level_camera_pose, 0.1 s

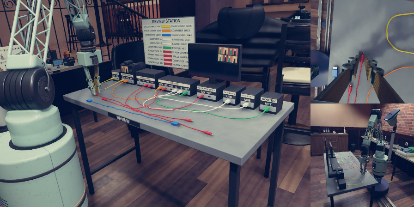R -403 431 1432, 0 100 0, 66 0 75, 21. Base. Camera 466, -3 36 93, 100 8 0
R399608608500600500566500575021 B500500500

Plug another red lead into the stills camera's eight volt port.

R399610608500600500566500575021
